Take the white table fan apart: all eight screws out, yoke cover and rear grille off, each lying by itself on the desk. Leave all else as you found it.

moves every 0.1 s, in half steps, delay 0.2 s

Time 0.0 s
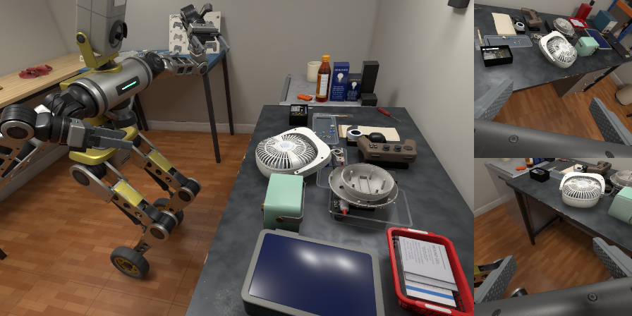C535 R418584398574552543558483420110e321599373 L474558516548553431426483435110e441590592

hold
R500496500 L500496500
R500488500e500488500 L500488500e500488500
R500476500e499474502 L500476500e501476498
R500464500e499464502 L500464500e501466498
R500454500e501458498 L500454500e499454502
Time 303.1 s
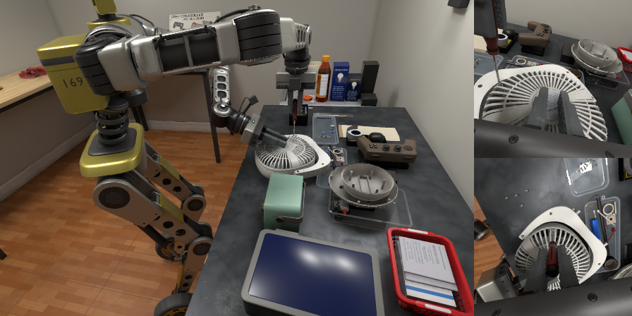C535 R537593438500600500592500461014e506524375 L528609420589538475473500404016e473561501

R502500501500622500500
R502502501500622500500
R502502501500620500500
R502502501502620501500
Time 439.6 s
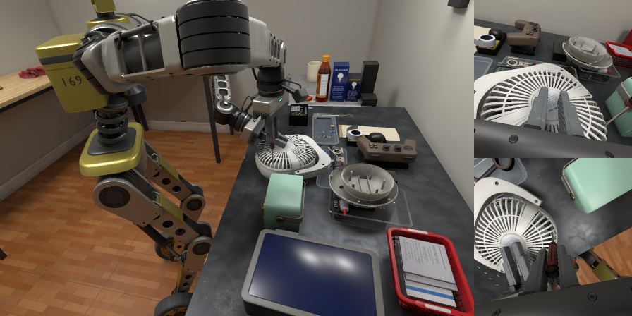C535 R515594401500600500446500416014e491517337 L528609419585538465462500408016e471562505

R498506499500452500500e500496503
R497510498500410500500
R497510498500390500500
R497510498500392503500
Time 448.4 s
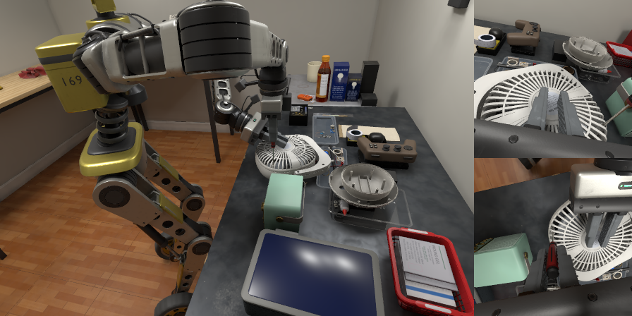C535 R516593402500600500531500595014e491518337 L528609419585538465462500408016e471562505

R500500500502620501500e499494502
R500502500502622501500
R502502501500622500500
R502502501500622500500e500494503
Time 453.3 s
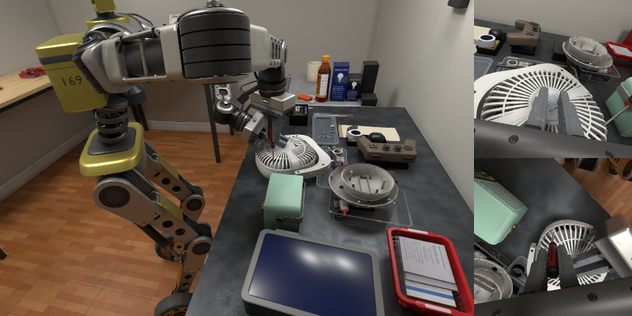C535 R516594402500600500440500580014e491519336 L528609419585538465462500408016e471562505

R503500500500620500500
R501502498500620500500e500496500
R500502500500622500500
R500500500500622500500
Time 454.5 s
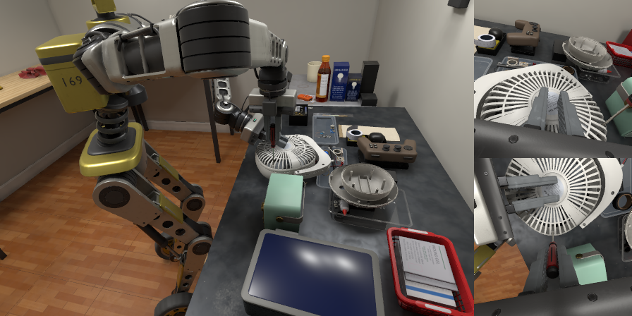C535 R515593401500600500591500459014e491517337 L528609419585538464462500408016e471562505

R500502500502620501500
R502502501502622501500
R503500500500622500500e501490506
R503500500500622500500
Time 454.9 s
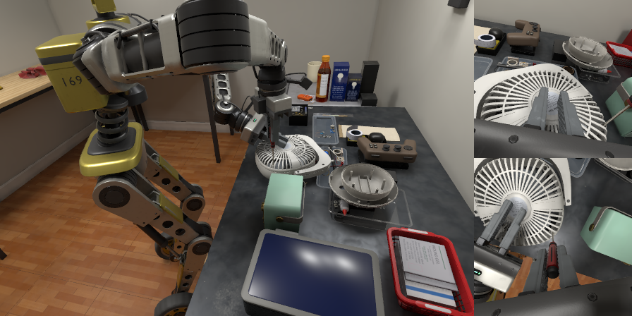C535 R515593402500600500525500403014e491516337 L528609419585538465462500408016e471562505

R502500501500620500500
R502502501500620500500
R502504501500622500500e502492507
R500506500502614501500
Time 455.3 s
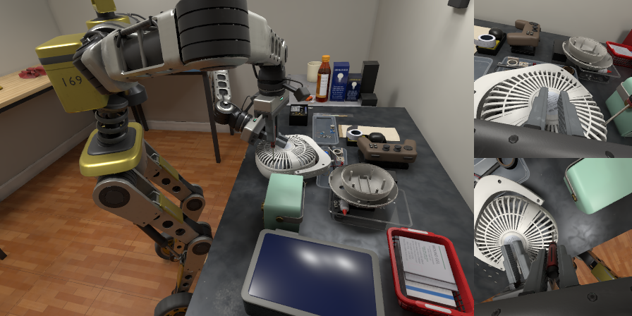C535 R515593402500600500440500420014e491515338 L528609419585538465462500408016e471562505

R498508499502572501500
R497512498
R497512498500504503500
hold
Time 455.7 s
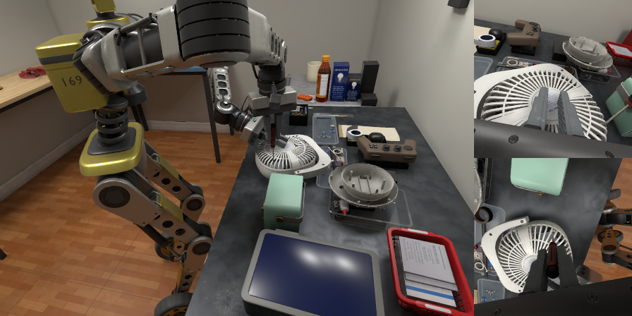C535 R515593402501600500401501483014e491514338 L528609419585538465462500408016e471562505

R497512498
hold
hold
R500506497
R501500498
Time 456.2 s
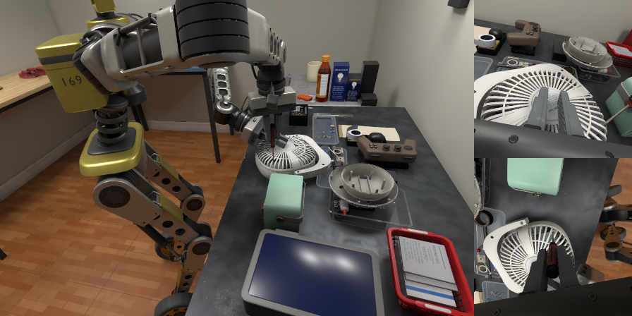C535 R515593402502600500401502485014e491514338 L528609419585538465462500408016e471562505

hold
R502502501499492502500
R500506500500452500500
R497510498500410500500e500504497
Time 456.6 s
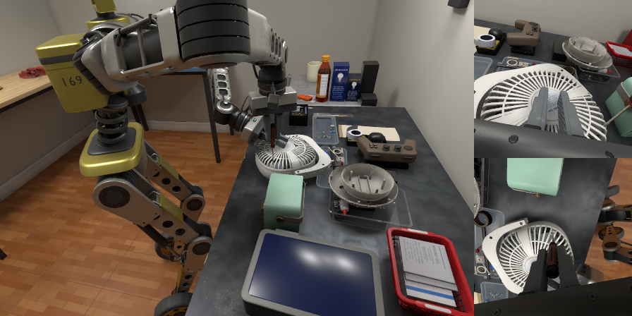C535 R515593402500600500401500484014e491514338 L528609419585538464462500408016e471562505

R497510498500388500500e500504497
R497510498500392500500e500506500
R498510499499432502500
R498510499500474503500
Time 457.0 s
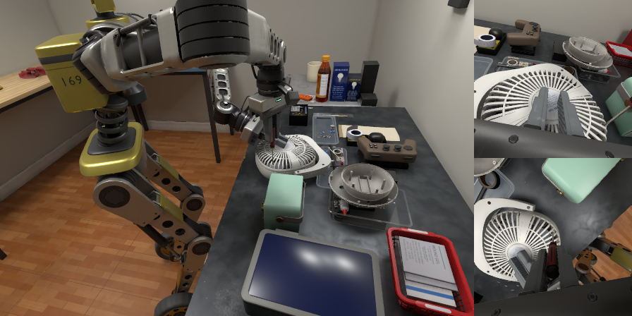C535 R515593402501600500430501428014e491514338 L528609419585538465462500408016e471562505

R500510497500494503500
hold
hold
R503504500
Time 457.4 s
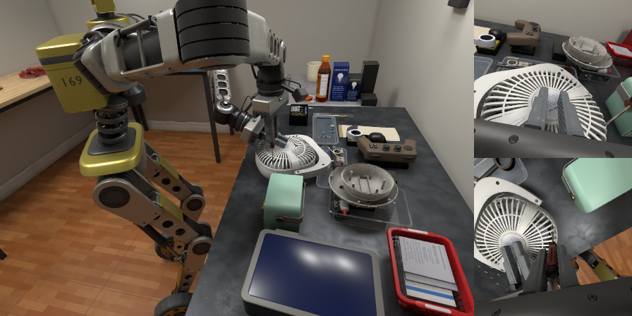C535 R515593401501600500446501416014e491515338 L528609419585538464462500408016e471562505

R504500501
R504500501
R503502500500492500500
R498506499500452500500
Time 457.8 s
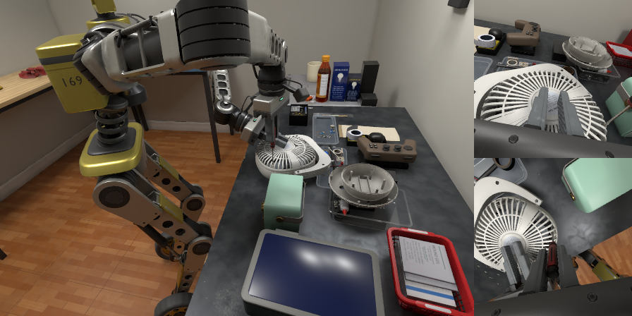C535 R515593402500600500446500416014e491515338 L528609419585538464462500408016e471562505

R497510498500410500500
R497508498500390500500e500504497
R497508498499394502500e500502500
R498508499499432502500
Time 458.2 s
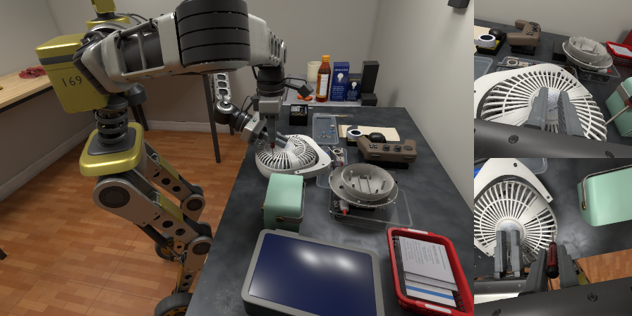C535 R515594401501600500487500401014e491516337 L528609419585538465462500408016e471562505

R498508499500474503500
hold
hold
R498510499499454502500
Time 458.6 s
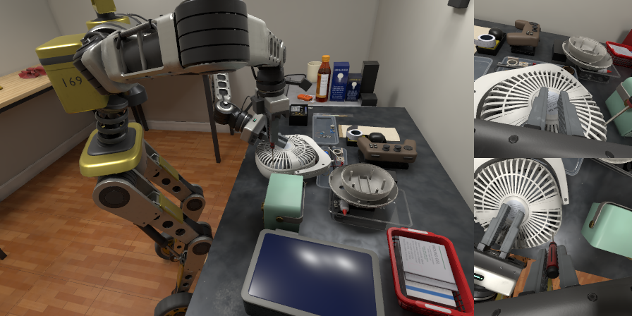C535 R515594401501600500528500404014e491516337 L528609419585538464462500408016e471562505

R498510499499410502500
R498510499499392502500e502504501
R498510499499390504500e501502498
R498510499499388504500e503506502
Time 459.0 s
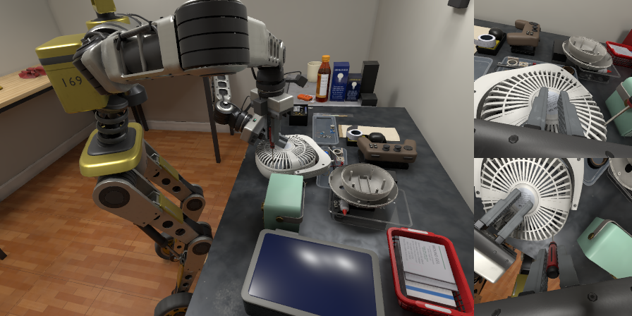C535 R515594401502600500565499424014e491517337 L528609419585538464462500408016e471562505

R498510499500388503500e500504497
R498510499500388503500
R498510499500388503500
R498510499499388504500
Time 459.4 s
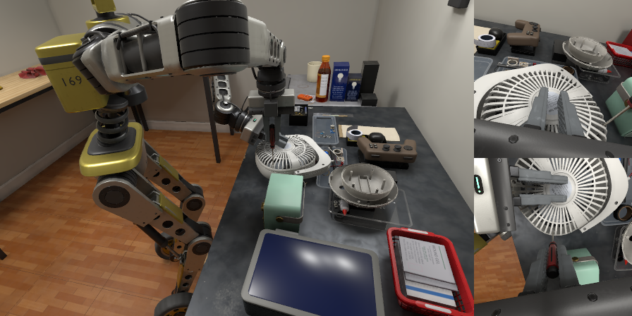C535 R515594401501600500600499495014e491516337 L528609419585538465462500408016e471562505

R498510499499388502500e502506501
R498510499499388502500e502502501
R498510499499388504500e502504501
R498510499499390504500e502506501
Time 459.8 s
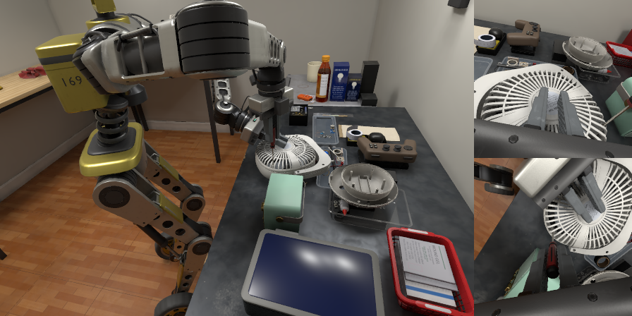C535 R515594401502600500572499570014e491518336 L528609419585538465462500408016e471562505

R498510499499390502500e502506501
R498510499499388502500e501506498
R498510499499388504500e501506498
R498508499498388503500e502504501
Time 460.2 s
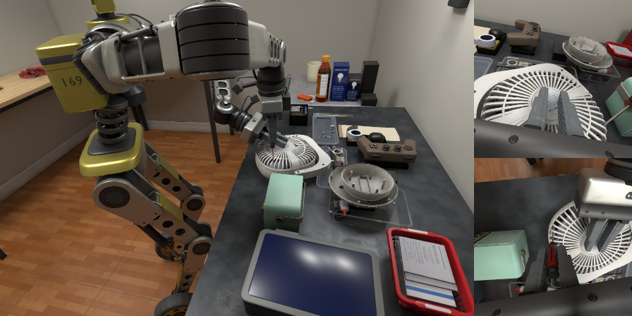C535 R515593401502600500499500600014e491518336 L528609419585538465462500408016e471562505

R500506500499404502500e502504501
R502502501500484503500
R503500500500570503500
R503498500500612503500e500494503
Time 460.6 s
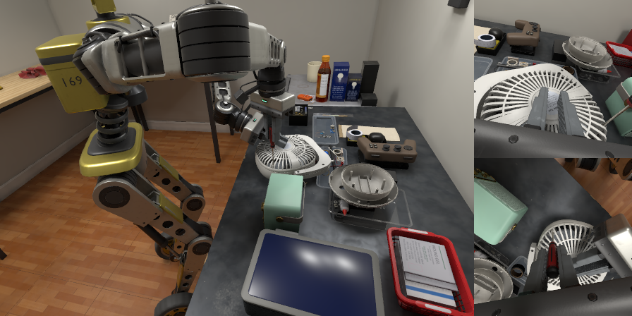C535 R515593402501600500435501576014e491518336 L528609419585538465462500408016e471562505

R503498500500620500500
R503500500500620500500
R501502498500620500500e500498500
R501502498500622500500
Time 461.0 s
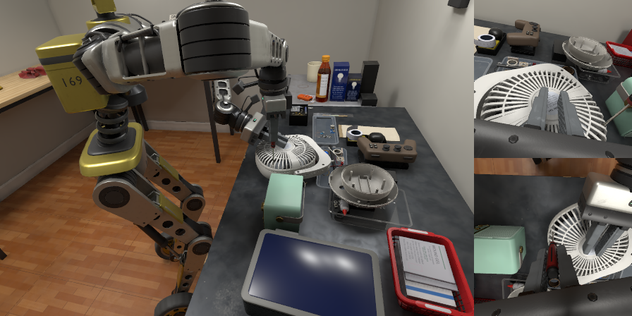C535 R516593401500600500509500600014e491518337 L528609419585538464462500408016e471562505

R500500500500622500500e498492499
R500500500502622501500
R500500500500620500500
R502502501500620500500e500492503
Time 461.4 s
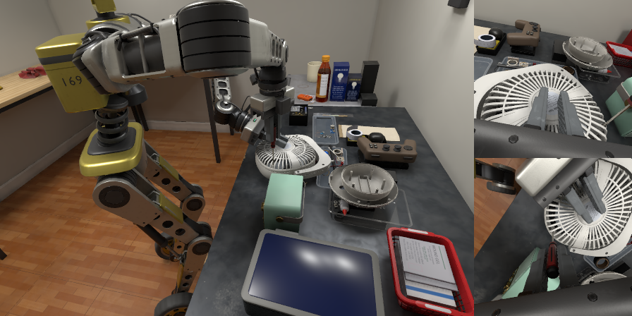C535 R516593401500600500584500555014e491517337 L528609419585538465462500408016e471562505

R502502501500622500500
R502500501500622500500
R501500498500620500500e499494502
R501502498500620500500
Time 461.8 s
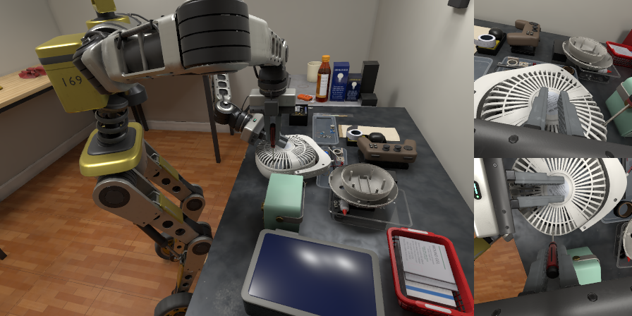C535 R515593401500600500595500469014e491516337 L528609419585538465462500408016e471562505

R500502500500622500500
R502502501500622500500e500492503
R502500501500622500500
R502500501500620500500
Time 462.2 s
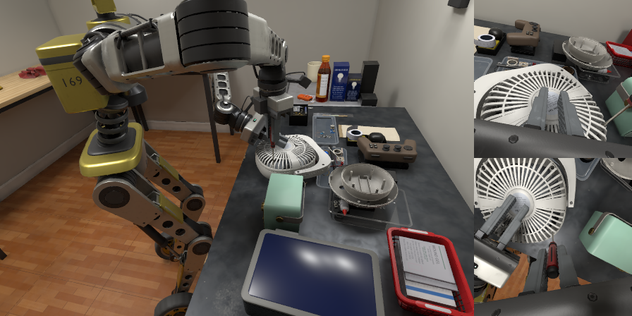C535 R515593401500600500535500406014e491515337 L528609419585538464462500408016e471562505

R500502500500620500500e500494503
R502502501500622500500
R502500501502622501500
R503502500502622501500e499490502
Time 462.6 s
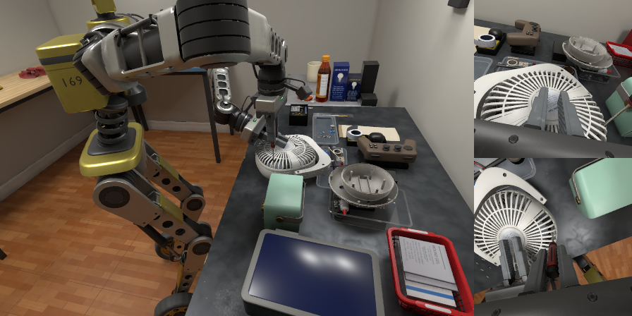C535 R515593402500600500449500414014e491514338 L528609419585538465462500408016e471562505

R501506498500612500500
R498508499500570500500
R496510499500526500500
hold
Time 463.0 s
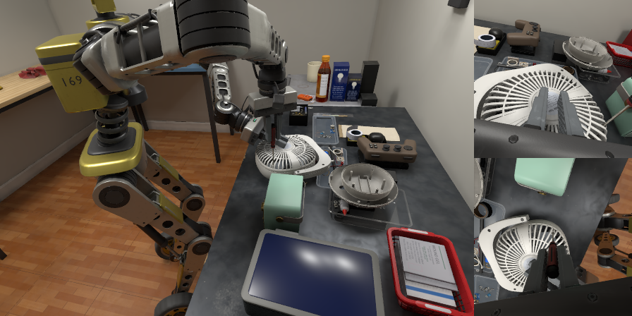C535 R515593402500600500402500480014e491512339 L528609419585538465462500408016e471562505

hold
hold
R498510499499450504500e504526495
R498510499499400504500e501528488
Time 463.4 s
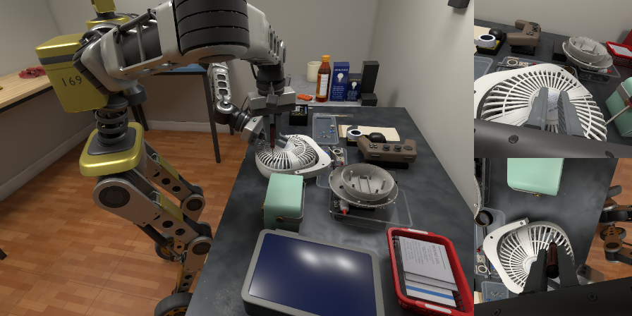C535 R515593402502600500401502485014e491512339 L528609419585538465462500408016e471562505

R497510498500380503500e499516492
R497510498500376503500
R498510499499376502500
R498510499499376502500
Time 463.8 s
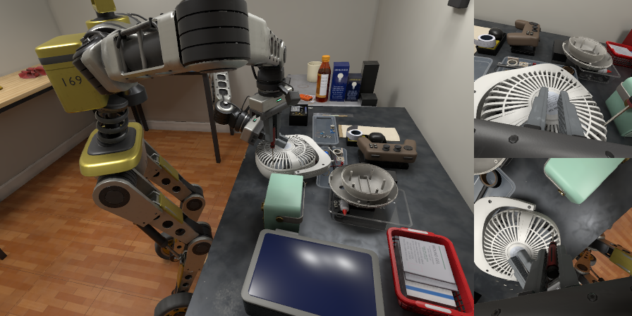C535 R515593402501600500432501426014e491515337 L528609419585538465462500408016e471562505

R498510499500376503500e500504497
R500510497500376503500e500504500
R498510499499376502500e502506501
R498510499499376502500e501508498
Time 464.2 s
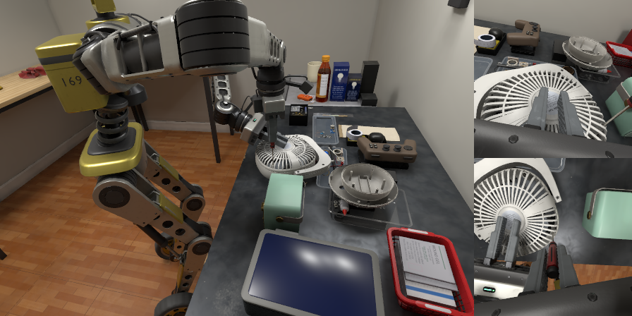C535 R515593401501600500515500401014e491517337 L528609419585538465462500408016e471562505

R500510497500374503500e500508497
R500510497500374503500e500508497
R498510499500376503500e500506497
R498510499499376502500
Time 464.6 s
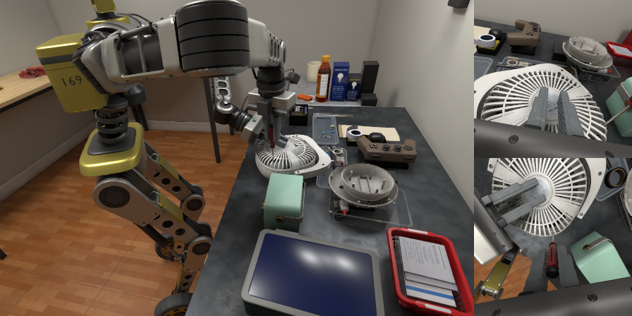C535 R515593401501600500587499451014e491517337 L528609419585538465462500408016e471562505

R498510499499376502500
R498510499499376504500
R498510499499376504500e502504501
R498510499499376504500e502502501
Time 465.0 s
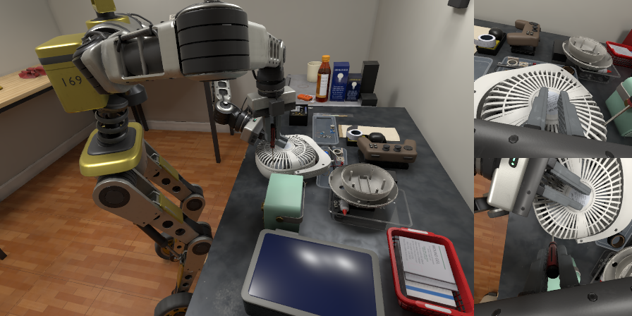C535 R515593401502600500593498537014e491518336 L528609419585538465462500408016e471562505

R498510499499376502500e502504501
R498510499499376502500e502506501
R498510499498376503500e503510502
R498510499498376503500e501508498
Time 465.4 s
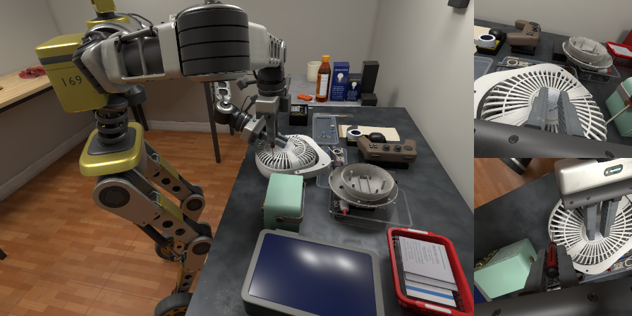C535 R515593401502600500529499596014e491518336 L528609419585538465462500408016e471562505

R498508499499376504500e502504501
R500506500500392503500e502502504
R503502500500474503500
R503500500500564503500
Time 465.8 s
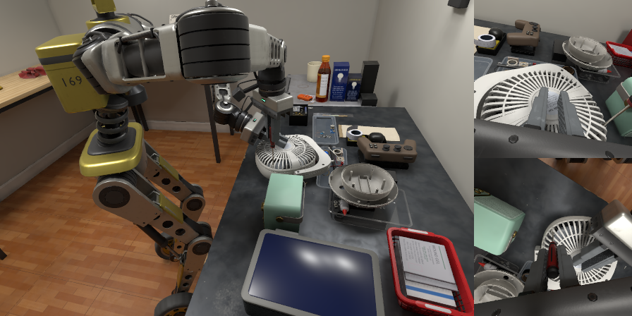C535 R515593402501600500445500583014e491519336 L528609419585538464462500408016e471562505

R503498500499610502500
R503498500500620500500e500492503
R503500500500620500500
R501502498500620500500
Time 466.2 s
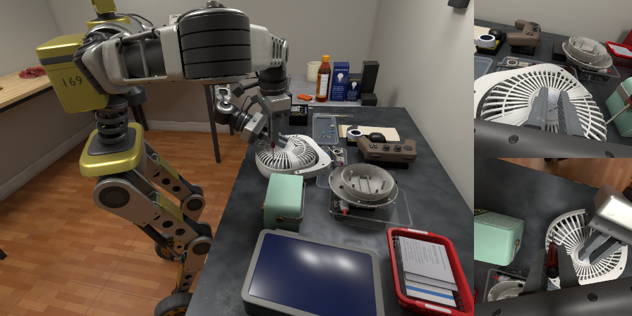C535 R516593401500600500487500599014e491519336 L528609419585538464462500408016e471562505

R501502498500622500500
R500500500500622500500e498494499
R500502500500622500500
R500502500500622500500
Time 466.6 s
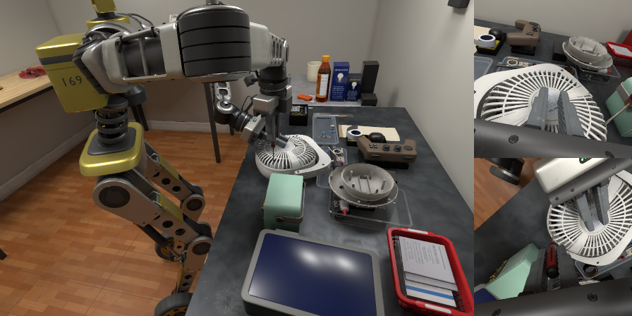C535 R516593401500600500569500572014e491519337 L528609419585538465462500408016e471562505

R501500498500620500500e498494499
R501500498500620500500
R502500501500622500500
R500502500500622500500e500496503
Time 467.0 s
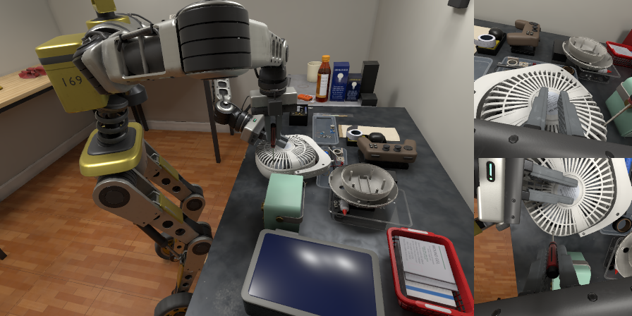C535 R516593401500600500600500491014e491518337 L528609419585538465462500408016e471562505

R500502500500620500500
R502502501500620500500e500492503
R502500501500622500500
R502500501500622500500
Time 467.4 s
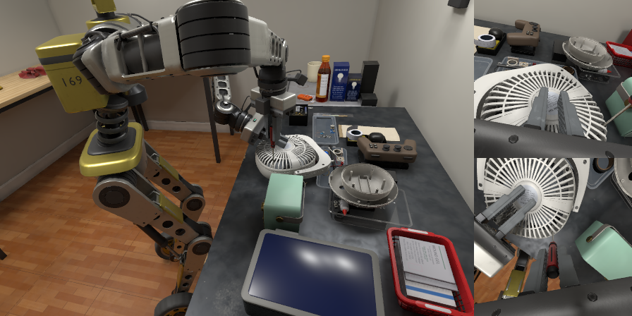C535 R515593401500600500564500423014e491517337 L528609419585538465462500408016e471562505

R502502501500620500500e500492503
R502502501500620500500
R502500501500622500500
R500502500500622500500e498494499
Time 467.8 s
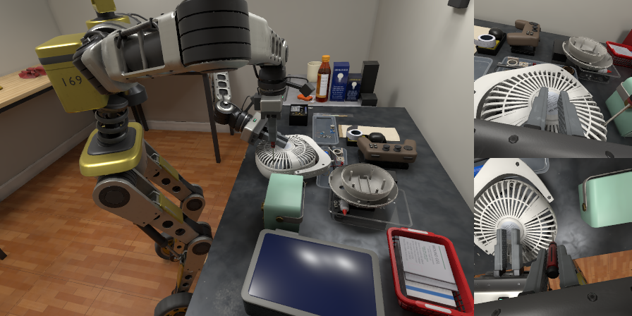C535 R515593401500600500470500405014e491515338 L528609419585538465462500408016e471562505

R501504498500622500500
R500504500500612500500
R498508499500572500500
R497510498
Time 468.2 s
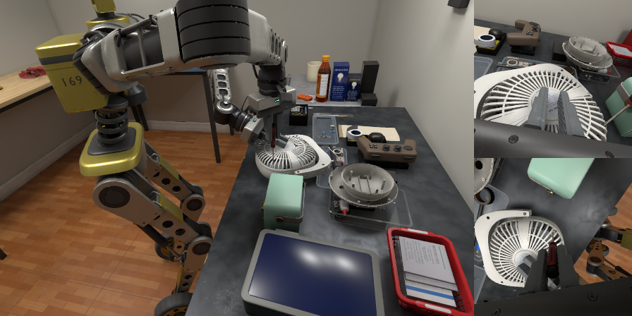C535 R515593402500600500407500464014e491514338 L528609419585538465462500408016e471562505

R497510498500504503500
hold
hold
R498512499500450503500e502500504
R498512499499400502500e502502501
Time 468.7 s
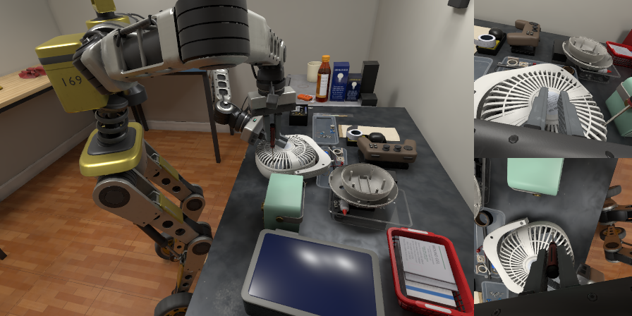C535 R515593402501600500401501485014e491514338 L528609419585538465462500408016e471562505

R498510499499378502500e502504501
R498510499500376503500
R500510497500376503500
R497510498499376502500
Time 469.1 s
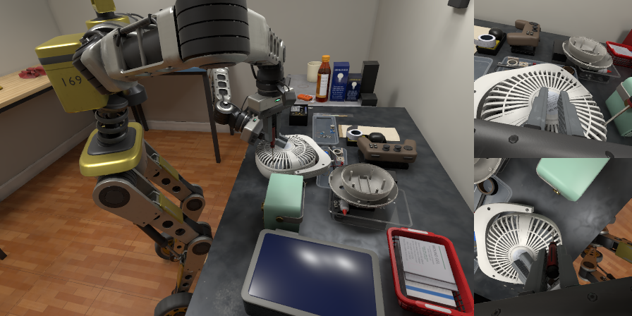C535 R515593402501600500425501434014e491514338 L528609419585538465462500408016e471562505

R498510499499376502500e501506498
R498510499499376502500e502504501
R500510497499376504500e502506501
R500510497500376503500e500510497
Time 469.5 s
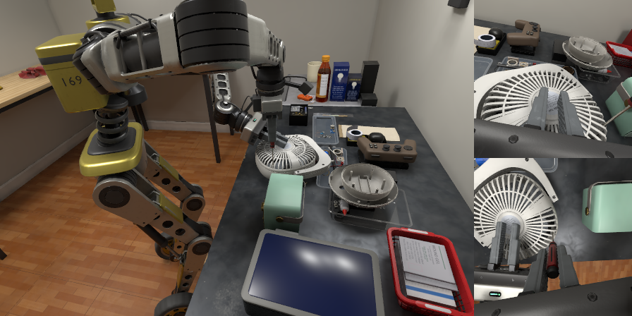C535 R515593401502600500505500400014e491516337 L528609419585538465462500408016e471562505

R498510499500376503500e502508501
R498510499499376502500e501506498
R498510499499376502500e501510498
R498510499500376503500e502508501
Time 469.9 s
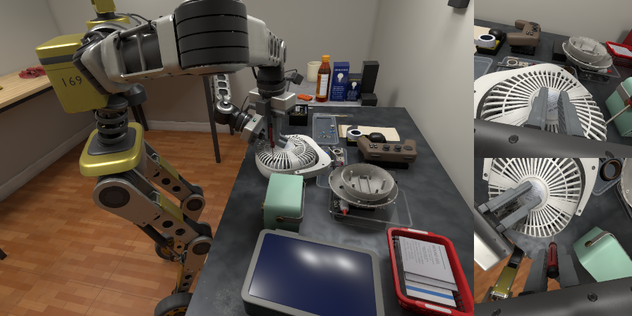C535 R515593401501600500581499441014e491516337 L528609419585538464462500408016e471562505

R498510499499376504500e501506498
R498510499498376503500e503510500
R498510499499376502500e501508498
R500510497500376503500e500504500
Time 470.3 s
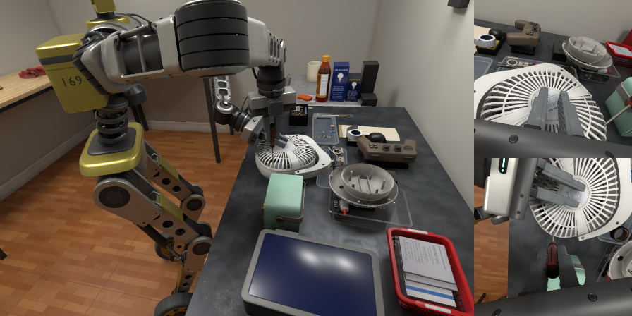C535 R515593401501600500596499526014e491517337 L528609419585538465462500408016e471562505

R500510497499376504500
R498510499498376503500
R498510499499376502500
R498510499499386502500e502504501
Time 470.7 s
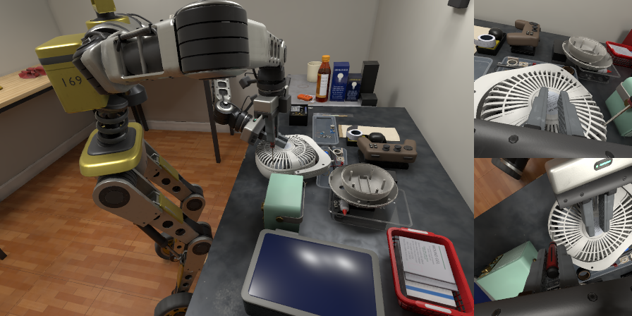C535 R515593401501600500539499592014e491518336 L528609419585538464462500408016e471562505

R498510499500426503500e502500504
hold
hold
hold
